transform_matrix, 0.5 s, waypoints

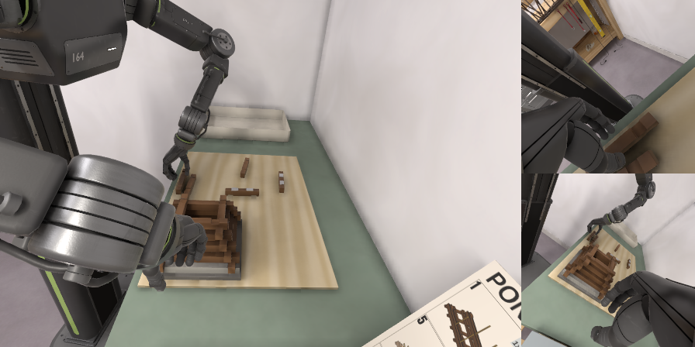R 425 -379 241, 0 0 -100, 0 100 0, 28, tips 13 19 105, 18 60 106, 3 59 105, -11 60 102, -23 61 92. L 228 149 47, 24 4 -97, 96 17 24, 27, tips 13 -19 105, 18 -59 106, 4 -59 105, -10 -59 102, -23 -62 92. Base. Camera 557 -619 556, -7 85 -52, 99 13 8
right matrix: -1.000 0.001 0.004 0.425 0.001 1.000 0.001 -0.379 -0.004 0.001 -1.000 0.241; gripper: 0.028; thumb: 0.013 0.019 0.105; index: 0.018 0.060 0.106; middle: 0.003 0.059 0.105; ring: -0.011 0.060 0.102; little: -0.023 0.061 0.092
left matrix: -0.175 0.955 0.238 0.228 0.985 0.169 0.044 0.149 0.001 0.241 -0.970 0.047; gripper: 0.027; thumb: 0.013 -0.019 0.105; index: 0.018 -0.059 0.106; middle: 0.004 -0.059 0.105; ring: -0.010 -0.059 0.102; little: -0.023 -0.062 0.092
base: 0.000 0.000 0.000

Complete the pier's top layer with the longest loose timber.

right matrix: -1.000 -0.001 0.004 0.425 -0.001 1.000 0.001 -0.379 -0.004 0.001 -1.000 0.241; gripper: 0.027; thumb: 0.013 0.020 0.105; middle: 0.003 0.059 0.106
left matrix: -0.177 0.956 0.235 0.228 0.984 0.172 0.043 0.149 0.001 0.239 -0.971 0.026; gripper: 0.008; thumb: 0.013 -0.028 0.104; index: 0.018 -0.048 0.105; middle: 0.004 -0.049 0.105; ring: -0.010 -0.048 0.102; little: -0.023 -0.052 0.092
